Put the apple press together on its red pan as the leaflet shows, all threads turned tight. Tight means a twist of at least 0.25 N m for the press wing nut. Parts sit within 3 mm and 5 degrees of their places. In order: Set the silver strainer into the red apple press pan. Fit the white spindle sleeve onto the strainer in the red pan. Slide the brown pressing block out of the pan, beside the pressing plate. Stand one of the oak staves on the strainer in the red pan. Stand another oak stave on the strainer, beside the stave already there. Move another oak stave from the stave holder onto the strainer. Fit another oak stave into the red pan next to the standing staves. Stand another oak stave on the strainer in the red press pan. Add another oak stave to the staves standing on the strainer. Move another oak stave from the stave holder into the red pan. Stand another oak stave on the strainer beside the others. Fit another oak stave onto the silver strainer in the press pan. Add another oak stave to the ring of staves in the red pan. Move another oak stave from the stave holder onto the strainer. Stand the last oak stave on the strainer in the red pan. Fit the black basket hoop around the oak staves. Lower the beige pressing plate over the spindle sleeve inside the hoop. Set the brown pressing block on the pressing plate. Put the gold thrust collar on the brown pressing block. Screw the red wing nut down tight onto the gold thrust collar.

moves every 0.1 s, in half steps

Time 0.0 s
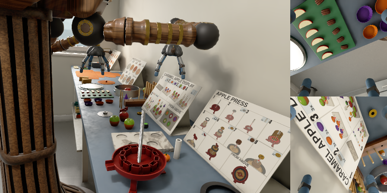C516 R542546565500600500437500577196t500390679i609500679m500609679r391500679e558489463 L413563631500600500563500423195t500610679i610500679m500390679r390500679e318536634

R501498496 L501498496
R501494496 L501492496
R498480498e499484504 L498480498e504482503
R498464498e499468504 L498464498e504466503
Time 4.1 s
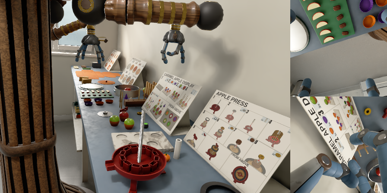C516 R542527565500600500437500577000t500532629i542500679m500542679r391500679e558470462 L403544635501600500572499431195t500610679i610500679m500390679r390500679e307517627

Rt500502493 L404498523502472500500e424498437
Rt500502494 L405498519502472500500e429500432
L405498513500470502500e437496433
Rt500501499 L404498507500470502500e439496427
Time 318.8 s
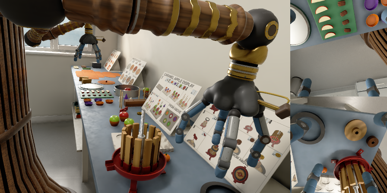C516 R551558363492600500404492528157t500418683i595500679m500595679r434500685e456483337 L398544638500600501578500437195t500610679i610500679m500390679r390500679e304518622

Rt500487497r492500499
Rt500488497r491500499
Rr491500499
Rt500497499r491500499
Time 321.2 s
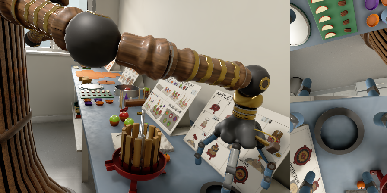C516 R573588385500600500412500547170t500405679i595500679m500595679r406500679e473500358 L398544638500600500578500437195t500610679i610500679m500390679r390500679e304517622

hold
hold
R499498498
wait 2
R497500499t500501500r499500499
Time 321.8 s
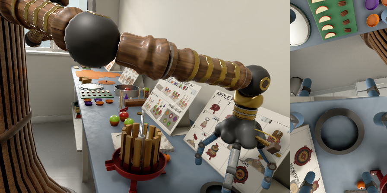C516 R573588385500600500412500547170t500405679i595500679m500595679r406500679e473500358 L398544638500600500578500437195t500610679i610500679m500390679r390500679e304517622

R497506499500498500500i499500500m500499500r501500499
R497512499500496500500
R496520497500492500500r501500500
R496526497500488500500
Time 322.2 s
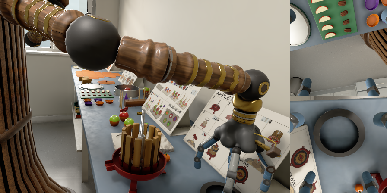C516 R573591384500600500410500543168t500406679i594500679m500594679r406500679e473501358 L398544639500600500578500437195t500610679i610500679m500390679r390500679e304517622

R496528497500488500500
R498528496499488498500
R496528497499488498500
R497530499500490500500
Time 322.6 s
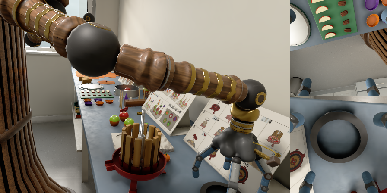C516 R573598384500600500406500534168t500406679i594500679m500594679r406500679e473505360 L398544638500600500578500437195t500610679i610500679m500390679r390500679e304517622

R497530499500492500500e506510513
R497528499500492500500
R497526499
R497528499
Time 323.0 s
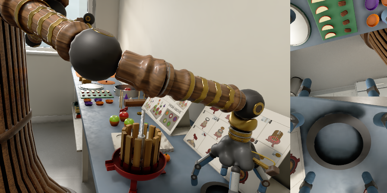C516 R573604384500600500405500530168t500406679i594500679m500594679r406500679e474507362 L398544638500600500578500437195t500610679i610500679m500390679r390500679e304518622

R497528499499500498500
R497528499
R499522498
R499516498
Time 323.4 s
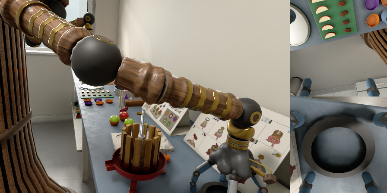C516 R573610384500600500405500530168t500406679i594500679m500594679r406500679e474511364 L398544638500600500578500437195t500610679i610500679m500390679r390500679e304518622

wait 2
R497498499
hold
Rt500502500i497500500m500498500r503500500
Rt500504500i495500500m500495500r505500500
Rt500504500r505500500
Rt500503500i495500500m500495500r505500500
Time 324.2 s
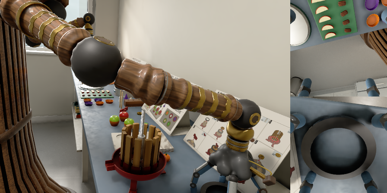C516 R573611384500600500405500530161t500410679i590500679m500590679r411500679e474511364 L398544638500600500578500437195t500610679i610500679m500390679r390500679e304518622

Rt500502500i495500500m500495500r505500500
Rt500502500i495500500m500495500r505500500
Rt500503500i495500500m500495500r505500500
Rt500504500i495500500m500495500r506500500
Rt500504500i495500500m500495500r506500500
Rt500504500i495500500m500495500r506500500
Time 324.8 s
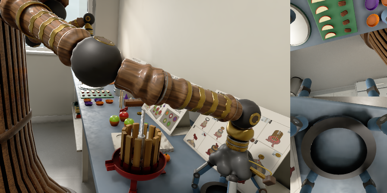C516 R573611384500600500405500530148t500415679i582500679m500582679r418500679e474511364 L398544638500600500578500437195t500610679i610500679m500390679r390500679e304518622

Rt500504500i495500500m500495500r500500501
R497498499t500504500i499500500m501500500
Rt500504500m500501500
Rt500504500m500501500r499500500
Rt500502500i494500500m500493500r505500500
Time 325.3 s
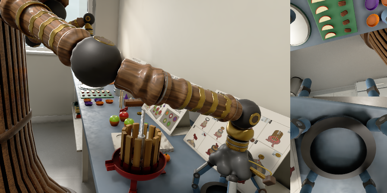C516 R573611384500600500405500530143t500419679i581500679m500582679r418500679e474511364 L398544638500600500578500437195t500610679i610500679m500390679r390500679e304518622

Rt500508500i484500500m500484500r514500500
Rt500514500i476500499m500475499r523500499
Rt500515500i476500499r523500499
R497496499
R497488499i477500498
R497472499
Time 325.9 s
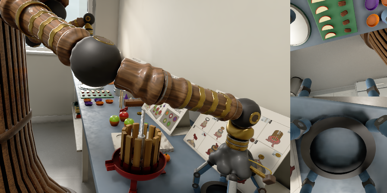C516 R573610384500600500405500530139t500420679i578500679m500579679r420499679e474511364 L398544638500600500578500437195t500610679i610500679m500390679r390500679e304518622

R500436500t500515499r522501498e502466486
R497406499e502450477
R494392501e499446474
R487394506e497450475
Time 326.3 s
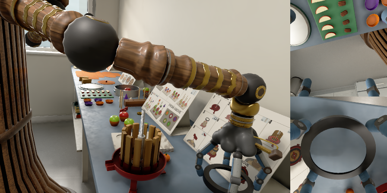C516 R572593384501600499405501530139t500421679i578500679m500579679r420499679e473502358 L398544638500600500578500437195t500610679i610500679m500390679r390500679e304517622

R472402515e487454468
R454412528e478458462
R440424537
R429432542
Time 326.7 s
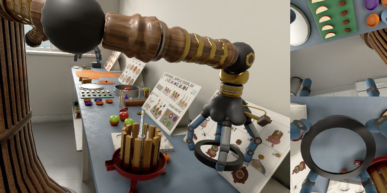C516 R561573391501600499405502530139t500421679i578500679m500579679r420499679e467493349 L398544638500600500578500437195t500610679i610500679m500390679r390500679e304518622

R424438545i477499498m501477498r522501499
R423438543e473476471
R423440538e474474473
R420440533e475474474
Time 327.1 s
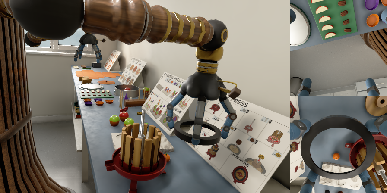C516 R547561399502600499405502530139t500420679i578499679m500579679r420500679e460487341 L398544638500600500578500437195t500610679i610500679m500390679r390500679e304517622

R416440528e472472473
R414438525e470474474
R414438519e468476475
R414440514e462472471
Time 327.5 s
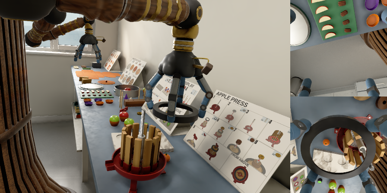C516 R529548404502600499405502530139t500420679i578499679m500579679r420500679e452481334 L398544638500600500578500437195t500610679i610500679m500390679r390500679e304517622

R412442510e464470475
R413444508e461472474
R413464508e459484475
R422488508
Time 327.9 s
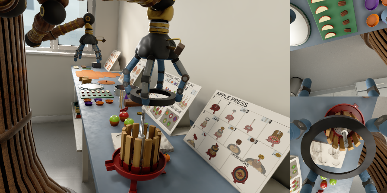C516 R510538407502600499405502530139t500420679i578499679m500579679r420500679e442476327 L398544638500600500578500437195t500610679i610500679m500390679r390500679e304518623

R451528503
R482562500
R500572500
R502566499e499536503
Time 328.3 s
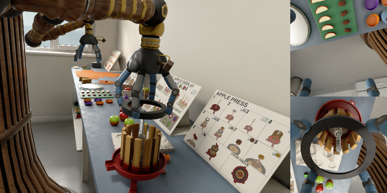C516 R504550407500600500405500530139t500420679i578499679m500579679r420500679e439483326 L398544638500600500578500437195t500610679i610500679m500390679r390500679e304518623

R497562499e496530502
R496558500e496532502
R496548500e500528504
R497532499
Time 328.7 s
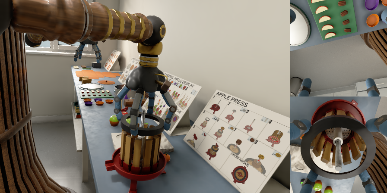C516 R504562407500600500405500530139t500420679i578499679m500579679r420500679e438490326 L398544638500600500578500437195t500610679i610500679m500390679r390500679e304518622

R498516501
hold
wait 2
Rm501478499r522500499
R499498498
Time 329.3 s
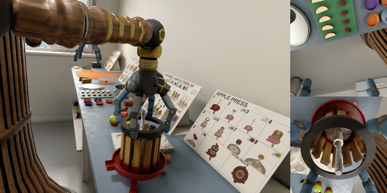C516 R504564407500600500405500530139t500420679i578499679m500579679r420500679e438491327 L398544638500600500578500437195t500610679i610500679m500390679r390500679e304517622

R499508498
R496518497
R496520497
R497516499
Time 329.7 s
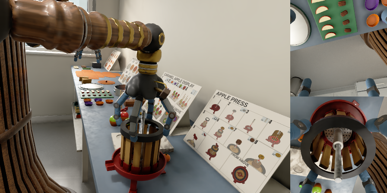C516 R504567407500600500404500530139t500420679i578499679m500579679r420499679e438493327 L398544638500600500578500437195t500610679i610500679m500390679r390500679e304518622

R497516499
R497516499
hold
hold
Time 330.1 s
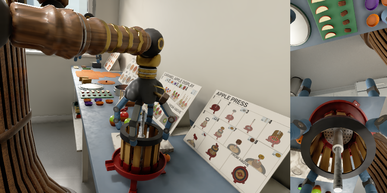C516 R504570407500600500405500530139t500420679i578499679m500579679r420499679e437495327 L398544638500600500578500437195t500610679i610500679m500390679r390500679e304517622

R498502501
hold
Rt500511499i482500499m501483499r516499499
Rt500504500i494500500m500494500r506500500
R497500499t500499500i501500500m500501500r499500500
Rt500499500i501500500m500501500r499500500
R497498499t500498500i501500500m500502500r498500500
R497496499t500498500i502500500m500502500r498500500
Rt500494500i506500500m500506500r494500500
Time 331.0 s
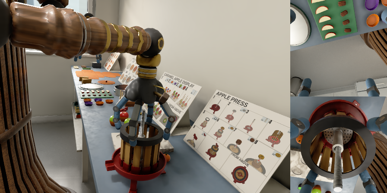C516 R504570407500600500405500530145t500417679i582499679m500582679r417499679e437495327 L398544638500600500578500437195t500610679i610500679m500390679r390500679e304518623

R498496501t500493500i508500500m500507500r492500500
R498490501t500495500r495501500
R499464498i503501500
R499438498
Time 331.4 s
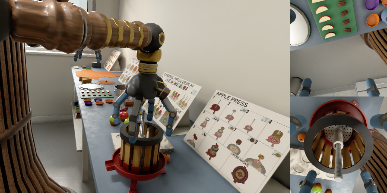C516 R504567407500600500405500530157t500411679i588499679m500588679r411500679e438493327 L398544638500600500578500437195t500610679i610500679m500390679r390500679e304517622

R497418499e507450497
R497412499e507446497
R497426499e506458499
R498448501e508474503
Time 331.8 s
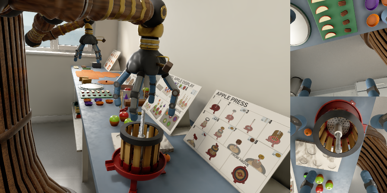C516 R504548407501600500405501530157t500411679i588500679m500588679r411500679e438483326 L398544639500600500578500437195t500610679i610500679m500390679r390500679e304517622

R500474500501500502500e505488502
Re503498501
R497500499
hold
R497498499
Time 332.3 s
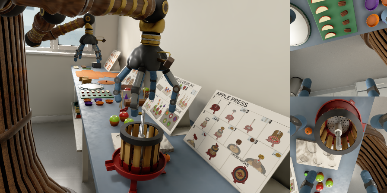C516 R504546407500600500405500530157t500411679i588500679m500588679r411500679e439481326 L398544638500600500578500437195t500610679i610500679m500390679r390500679e304517622

hold
R504502489500502500500t500508500i495500500m500494500r505500500
R511506471500508500500t500513500i489500500m500489500r510500500
R522512448500514500500t500513500i488500500m500488500r511500500
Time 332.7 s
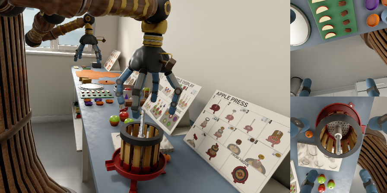C516 R506547403500600500406500534141t500421679i582500679m500581679r417500679e438482325 L398544639500600500578500437195t500610679i610500679m500390679r390500679e304517622

R532518427500520500500t500507500i488500500m500488500r511500500e471506485
R537522414500524500500t500503500i488500500m500488500r511500500e472504487
R540522411499526498500t500502500i488500500m500488500r512500500
R541522412499526498500t500505500i488500500m500488500r512500500
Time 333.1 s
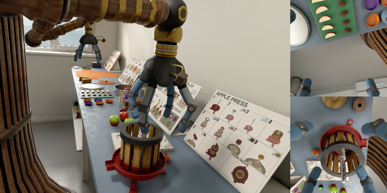C516 R515552384499600500414499550122t500426679i568500679m500567679r431500679e432484323 L398544638500600500578500437195t500610679i610500679m500390679r390500679e304517622

R539522413499526498500t500508500i488500500m500488500r512500500
R538528416499524498500t500511500i488500500m500488500r512500500e487508495
R534542422499522498500t500512500i488500500m500488500r512500500
R527560436497518499500t500512500i488500500m500488500r512500500
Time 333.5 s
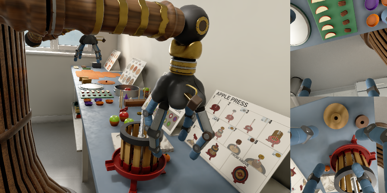C516 R522559368499600501423499563099t500437679i556500679m500555679r443500679e429487322 L398544638500600500578500437195t500610679i610500679m500390679r390500679e304517622

R520578458497512499500t500512500i488500500m500488500r513500500
R511590477498508496500t500512500i488500500m500488500r513500500
R503596492t500512500i495500500m500495500r511500500e497548508
R496586500t500512500i495500500m500495500r506500500
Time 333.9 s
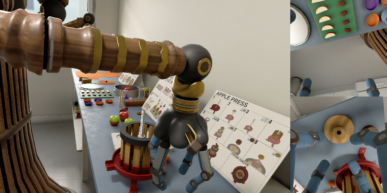C516 R525580362499600501427499569069t500454679i543500679m500542679r459500679e429498324 L398544638500600500578500437195t500610679i610500679m500390679r390500679e304517622

R495566504t500502499i496500499m500497499r503500499
R497540504t500505498i488500497m500488497r510500497
R499516503t500504500i498500500m500498500r502500500
Rt500505499i496500498m500495498r506500498
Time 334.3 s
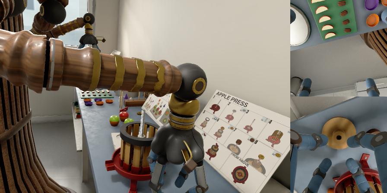C516 R525588362500600500427500568056t500459678i535500677m500535677r465500678e429503325 L398544638500600500578500437195t500610679i610500679m500390679r390500679e304517622

Rt500499501i504500501m500504501r496500501
Rt500499500i501500500m500501500r499500500
R497498499t500500501i503500502m500504502r496500501
Rr498500501
R497498499
Rt500501500
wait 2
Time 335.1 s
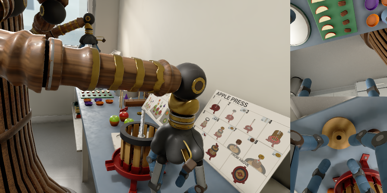C516 R525588362500600500427500568058t500461679i539500679m500539679r461500679e428503325 L398544638500600500578500437195t500610679i610500679m500390679r390500679e304517622

R497514499
R497534499
R497554499
R496564500e505528511
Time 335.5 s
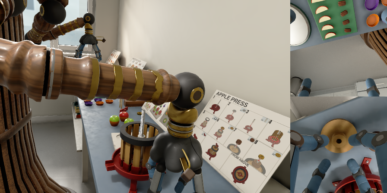C516 R525595362500600500427500568058t500461679i539500679m500539679r461500679e428507326 L398544638500600500578500437195t500610679i610500679m500390679r390500679e304517622

R496560500
R497548499
R497534499
R497520499
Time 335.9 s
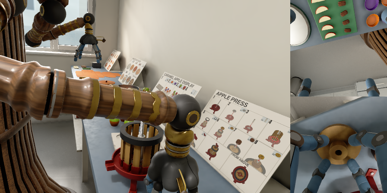C516 R525606362500600501427500568058t500461679i539500679m500539679r461500679e429512328 L398544638500600500578500437195t500610679i610500679m500390679r390500679e304517622

R497510499
hold
hold
hold
Rt500504500i494500500m500495500r505500500
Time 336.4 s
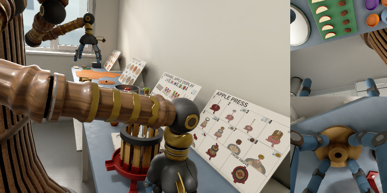C516 R525608361500600500427500568058t500461679i539500679m500539679r461500679e429513328 L398544638500600500578500437195t500610679i610500679m500390679r390500679e304517622

hold
Rt500504500i494500500m500495500r505500500
Rt500504500i494500500m500494500r505500500
Rt500504500i494500500m500495500r505500500
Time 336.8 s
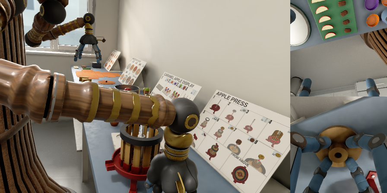C516 R525608361500600500427500568046t500467679i532500679m500533679r467500679e429513328 L398544638500600500578500437195t500610679i610500679m500390679r390500679e304517622

Rt500504501i494500500m500494500r505500500
Rt500504501i494500500m500494500r506500500
Rt500505500i494500500m500494500r505500500
Rt500506500i494500500m500494500r506500500
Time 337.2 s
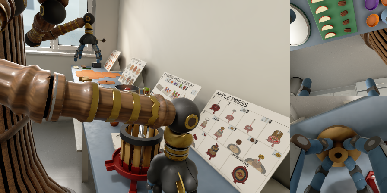C516 R525608362500600500427500568035t500472679i526500680m500527680r472500680e429513328 L398544638500600500578500437195t500610679i610500679m500390679r390500679e304517622

Rt500506499i499500499m500499499r500500499
Rt500503498i494500497m500494497r506500497
Rt500507496i486500493m500486493r514500493
Rt500512493i479500489m500478489r521500490
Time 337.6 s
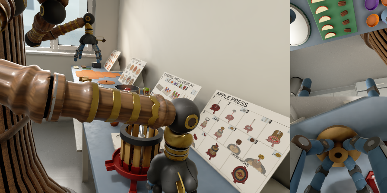C516 R525608361500600500427500568033t500474679i525500679m501526679r473500679e429513328 L398544638500600500578500437195t500610679i610500679m500390679r390500679e304517622

Rt500514493i477500488m500477488r523500489
R498492501
R498480501m499479489
R497456499i477501488r521500489
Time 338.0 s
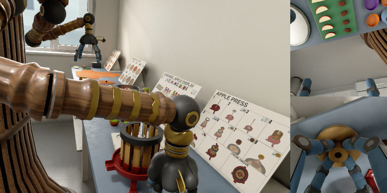C516 R525605361500600500427500569031t500474679i525499679m501525679r474500679e429512328 L398544638500600500578500437195t500610679i610500679m500390679r390500679e304517622

R497424499
R498400501e503446483
R499392503e506440484
R499394503e506446489
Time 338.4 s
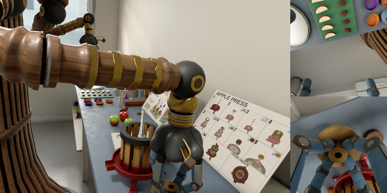C516 R525587362501600500427501568031t500474679i524499679m501525679r474500679e428502324 L398544638500600500578500437195t500610679i610500679m500390679r390500679e304518622

R498396501e506446490
R497394499e507446492
R498394501501500502500e506446493
R494398511e506444495
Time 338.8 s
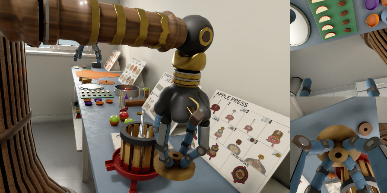C516 R524564362501600500427500568031t500474679i524499679m501525679r474500679e428490322 L398544638500600500578500437195t500610679i610500679m500390679r390500679e304517622

R488404526
R478418548
R466440569
R460458583i478502488m498479489e516480506
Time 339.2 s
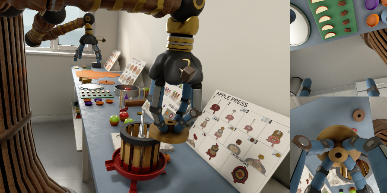C516 R520546372501600500427501569031t500474679i524499679m501525679r474500679e429482321 L398544638500600500578500437195t500610679i610500679m500390679r390500679e304517622

R457472591e519482507
R456478594
R456480594
R457482591501500502500
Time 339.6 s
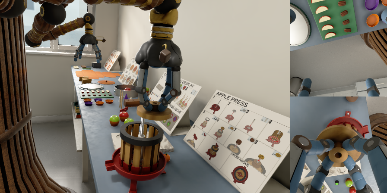C516 R510541394501600499427501569031t500474679i524500679m500525679r474500679e433479323 L398544638500600500578500437195t500610679i610500679m500390679r390500679e304518623

R457484591e540490519
R465496572e532492516
R481514540
R492520515
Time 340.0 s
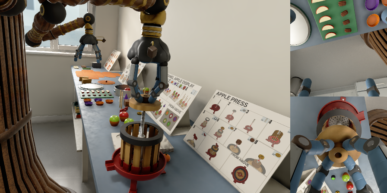C516 R504541407500600499427501569031t500474679i524500679m500525679r474500679e439478326 L398544639500600500578500437195t500610679i610500679m500390679r390500679e304517622

hold
hold
hold
R497500499
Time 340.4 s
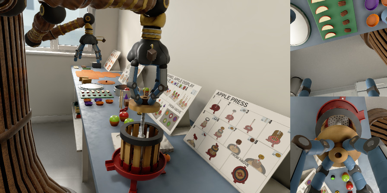C516 R504542407500600500427500569031t500474679i524500679m500525679r474500679e439479326 L398544638500600500578500437195t500610679i610500679m500390679r390500679e304517622

R497504499
R497510499
R497514499
R497516499
